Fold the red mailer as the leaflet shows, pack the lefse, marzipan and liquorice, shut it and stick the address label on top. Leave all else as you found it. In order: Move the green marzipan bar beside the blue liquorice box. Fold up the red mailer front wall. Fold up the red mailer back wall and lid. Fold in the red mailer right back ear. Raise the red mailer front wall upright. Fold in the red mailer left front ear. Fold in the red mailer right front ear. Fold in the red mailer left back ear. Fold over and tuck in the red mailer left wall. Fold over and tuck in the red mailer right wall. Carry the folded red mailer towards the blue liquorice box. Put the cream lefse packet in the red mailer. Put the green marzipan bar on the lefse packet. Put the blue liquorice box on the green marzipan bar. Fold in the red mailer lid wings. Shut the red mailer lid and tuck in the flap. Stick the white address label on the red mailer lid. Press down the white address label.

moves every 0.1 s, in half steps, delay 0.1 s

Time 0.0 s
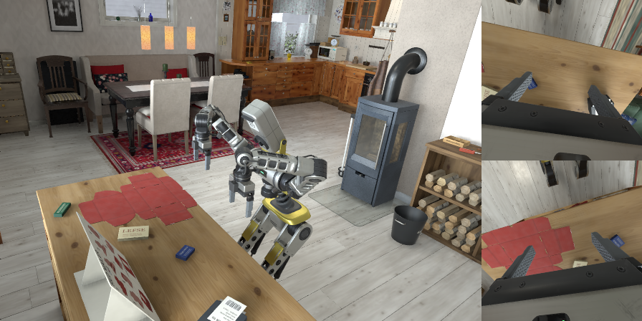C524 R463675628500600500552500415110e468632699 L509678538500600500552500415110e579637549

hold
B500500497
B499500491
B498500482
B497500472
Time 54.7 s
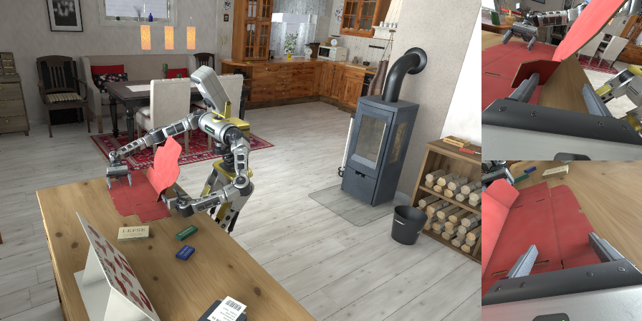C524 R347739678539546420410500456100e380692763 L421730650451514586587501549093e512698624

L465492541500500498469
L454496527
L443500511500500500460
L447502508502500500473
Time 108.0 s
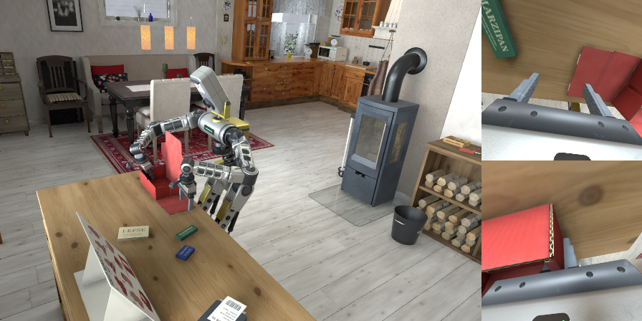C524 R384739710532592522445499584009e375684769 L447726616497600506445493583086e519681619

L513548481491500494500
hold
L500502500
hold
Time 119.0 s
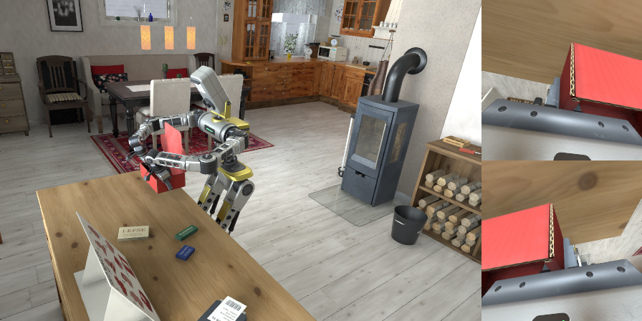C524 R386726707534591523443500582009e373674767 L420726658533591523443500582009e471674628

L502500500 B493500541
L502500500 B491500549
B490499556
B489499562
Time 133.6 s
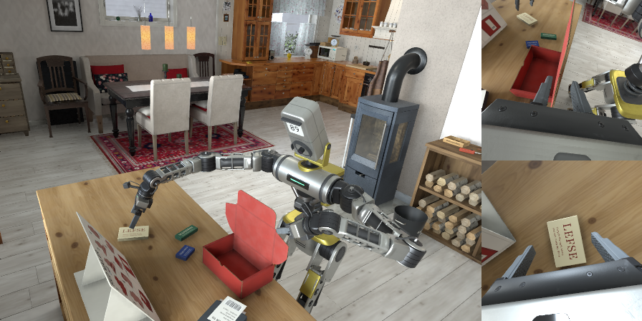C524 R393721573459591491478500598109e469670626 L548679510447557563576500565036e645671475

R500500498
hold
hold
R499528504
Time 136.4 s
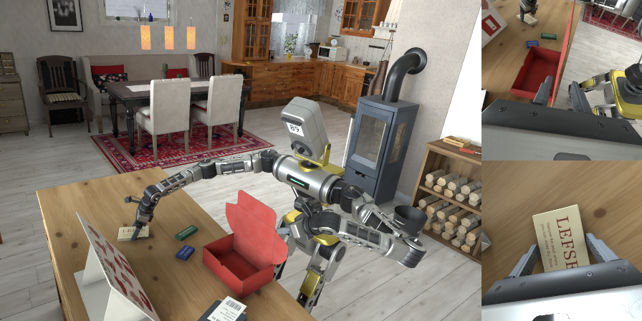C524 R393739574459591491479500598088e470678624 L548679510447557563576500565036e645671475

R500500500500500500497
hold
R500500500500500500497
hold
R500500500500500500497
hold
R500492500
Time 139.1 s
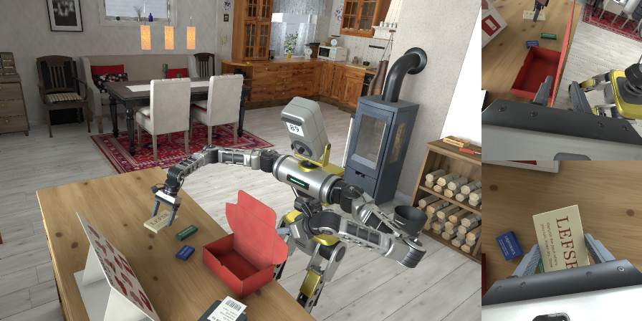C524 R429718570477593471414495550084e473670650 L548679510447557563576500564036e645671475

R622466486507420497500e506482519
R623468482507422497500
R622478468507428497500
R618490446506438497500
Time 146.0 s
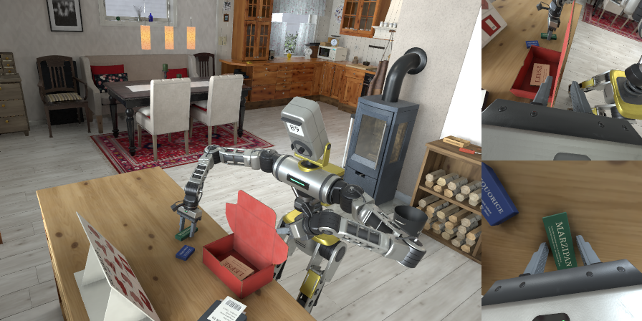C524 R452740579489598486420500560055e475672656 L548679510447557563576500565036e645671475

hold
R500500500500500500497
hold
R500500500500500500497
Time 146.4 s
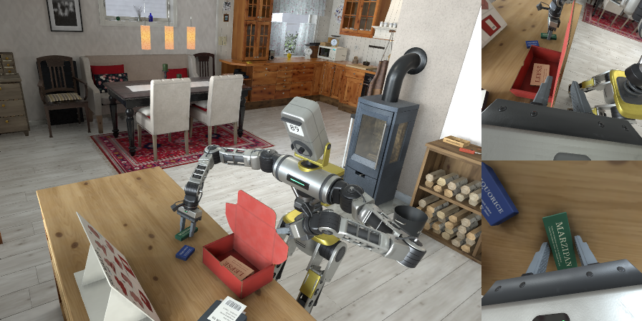C524 R452740579489598486420500560049e475672656 L548679510447557563576500565036e645671475

hold
R500500500500500500497
hold
R500500500500500500497
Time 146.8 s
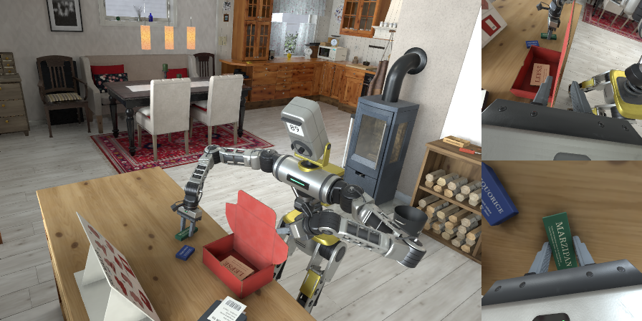C524 R452740579489598486420500560043e475672656 L548679510447557563576500565036e645671475

hold
R500500500500500500497
hold
R500498500
R500492500
R500480500
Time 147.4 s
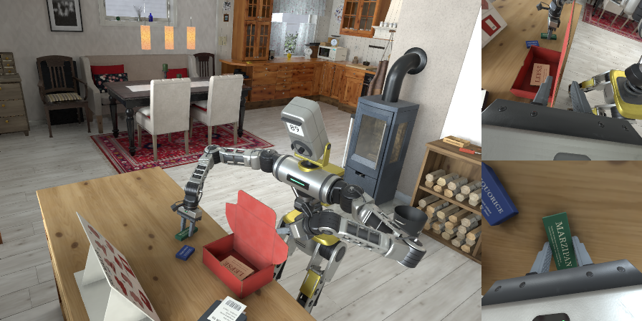C524 R452740579490598486420500560040e475672656 L548679510447557563576500565036e645671475

R500454500
R500432500
R500450500
R500482500
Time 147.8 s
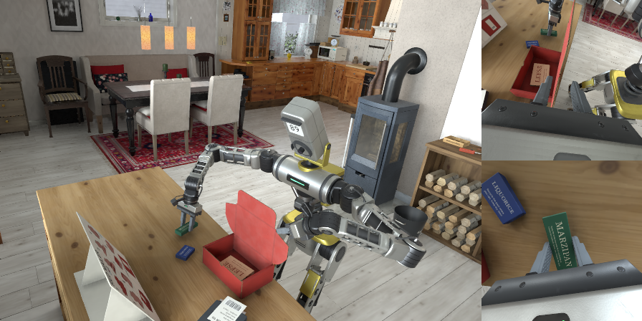C524 R452731579489598486420500560040e475670657 L548679510447557563576500565036e645671475

hold
hold
R508480486500466500500
R517458474500432500500
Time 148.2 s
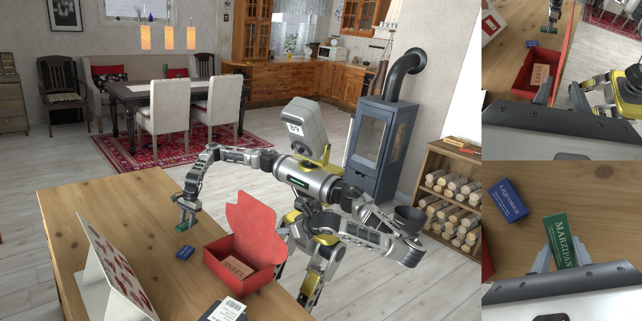C524 R452729579489598486420500560040e475669657 L548679510447557563576500565036e645671475

R521448469500418500500
R521450469500418500500
R526452464500418500500
R534454457500420500500
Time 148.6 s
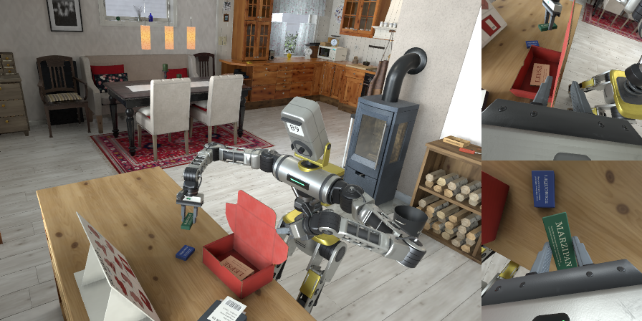C524 R456719573498598483400500509040e474668653 L548679510447557563576500565036e645671475

R552462441500426500500
R571472425500436500500e482488430
R584488416500452500500
R589498411500466500500
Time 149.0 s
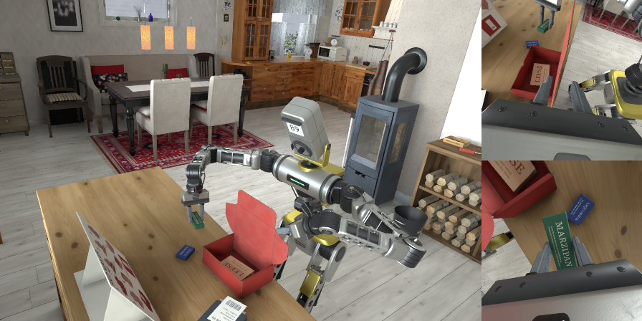C524 R467711561508598484411500455040e470666641 L548679510447557563576500565036e645671475

R592504409500474500500
R592504409500476500500
R592502409500476500500
R593506411500474500500
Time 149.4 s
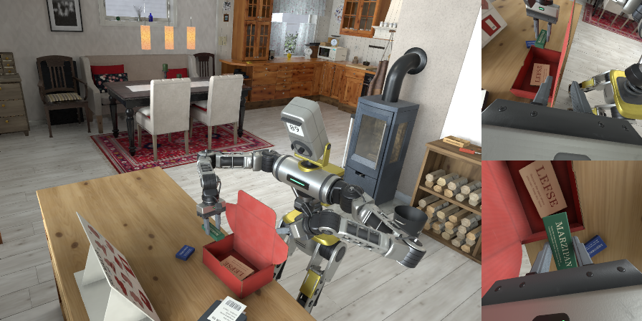C524 R486711541511599487423500436040e470666619 L548679510447557563576500565036e645671475

R585526416498476498500
R574552429498480498500
R543588457500488500500
R515610485
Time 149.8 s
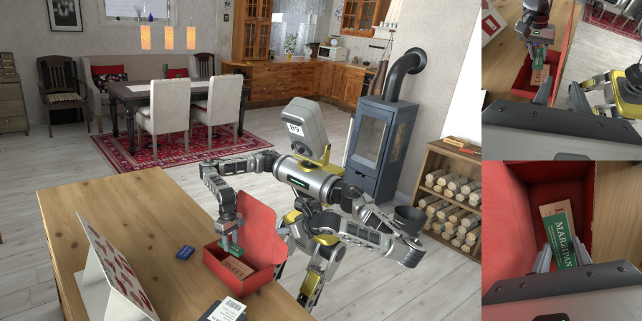C524 R505717523513598489435500424040e475669598 L548679510447557563576500565036e645671475

R502586498
R498546500
R498518500498500500500
R498510502498500500511
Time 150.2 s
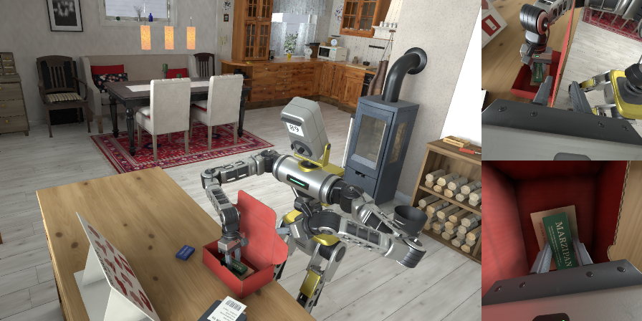C524 R507734521513599490437500422040e477677595 L548679510447557563576500565036e645671475

hold
hold
hold
R500496500
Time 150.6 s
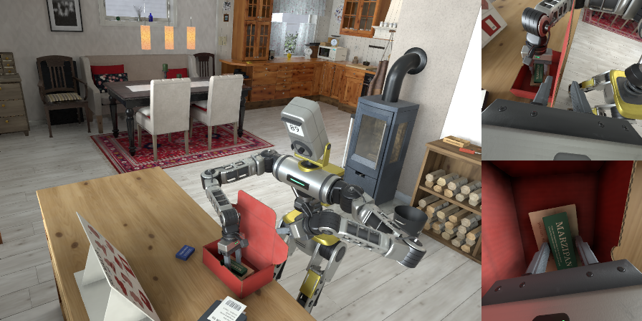C524 R507736521513598489437500422051e477678596 L548679510447557563576500565036e645671475

R500476500
R500450500
R500424500e495458497
R500412500e495450497
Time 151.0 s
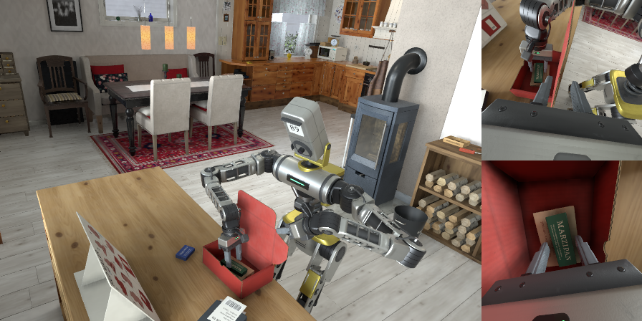C524 R507728521513598489437500422051e477675596 L548679510447557563576500565036e645671475

R500440500
R500480500
hold
hold
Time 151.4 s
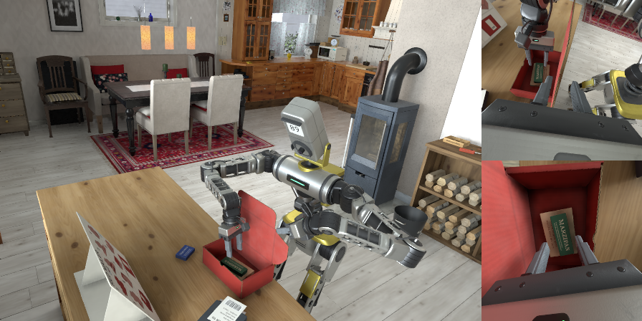C524 R507718521513598489437500422051e476669596 L548679510447557563576500565036e645671475

R478468523500506500503
R452442548500510500508
R428454571500516500500
R415484584502520500505
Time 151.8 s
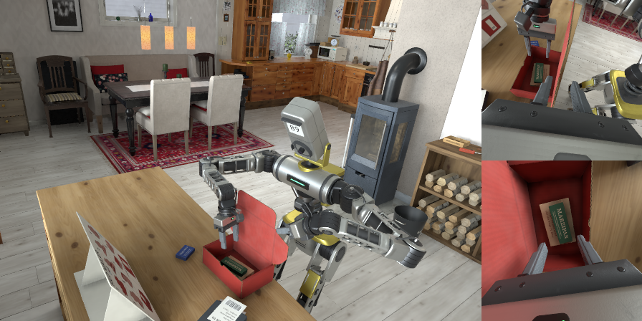C524 R500710528512598488433499426059e474666601 L548679510447557563576500565036e645671475

R407500589502522500500
R406502592500520500505
R406502594500520500500
R407504589500524500505
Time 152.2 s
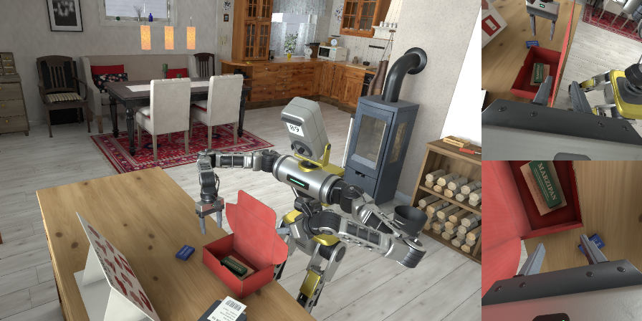C524 R480710548511598486422500437069e469666624 L548679510447557563576500565036e645671475

R406512571502540500500
R409520546502558500500
R434530495500576500500e500502500
R459538447500590500500e494502456
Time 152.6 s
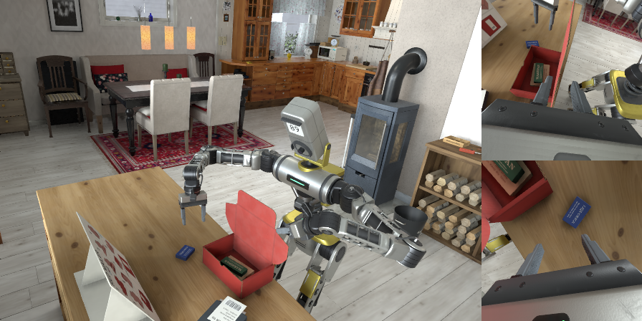C524 R460713561506598483405500468074e470667640 L548679510447557563576500565036e645671475

R478540417500596502500e493512422
R485538413500590502500e496512417
R495526444500556500500e499504445
R500510480500520500500e500502482
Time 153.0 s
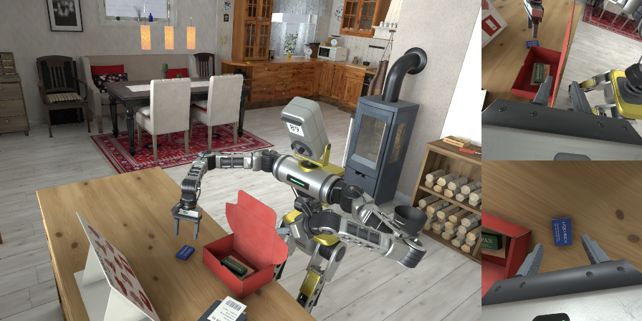C524 R456721545495599484405500533074e469668627 L548679510447557563576500565036e645671475

Re501504496
hold
hold
R498532502500502500500
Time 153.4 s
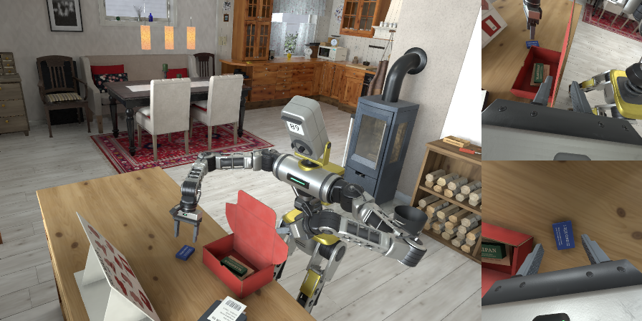C524 R456721544494599484407500536074e469669624 L548679510447557563576500565036e645670475

R497558505500506500500
R497572505
R500566502
R502552500
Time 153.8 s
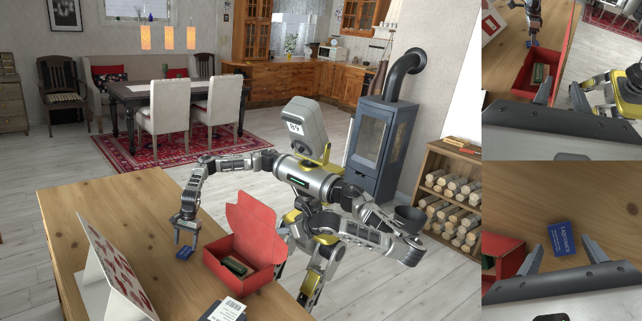C524 R455733545494599484408500539074e470673624 L548679510447557563576500565036e645670476

R500534500
R500518500
R500508500
hold
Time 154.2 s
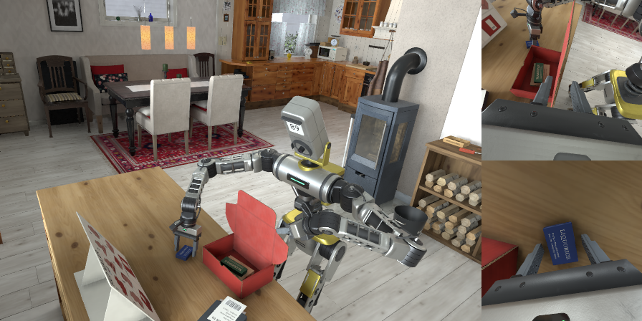C524 R455740545494599484408500539074e470677624 L548679510447557563576500565036e645670476

hold
R500500500500500500497
hold
R500500500500500500497
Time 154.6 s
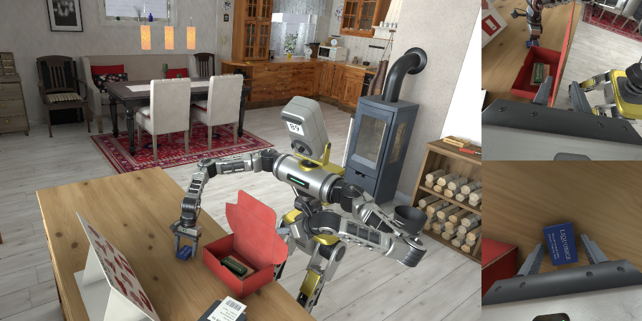C524 R455740545494599484408500538071e470677624 L548679510447557563576500565036e645670476

hold
R502500500500500500497
hold
R500500500500500500497
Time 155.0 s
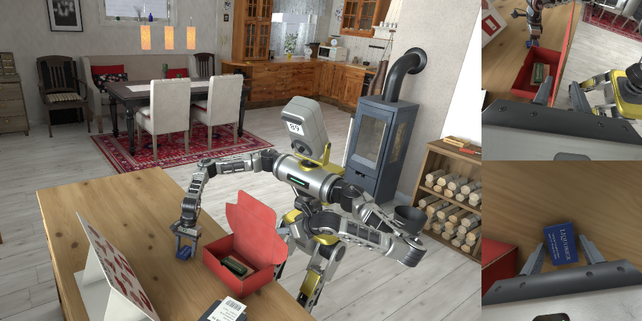C524 R456740545494599484408500539065e470677624 L548679510447557563576500565036e645670476

hold
R500500500500500500497
hold
R500500500500500500497
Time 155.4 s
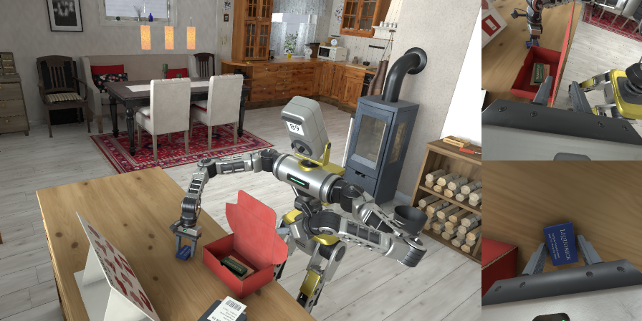C524 R456740545494599484408500539059e470677624 L548679510447557563576500565036e645670476

hold
R500500500500500500497
hold
R500500500500500500497
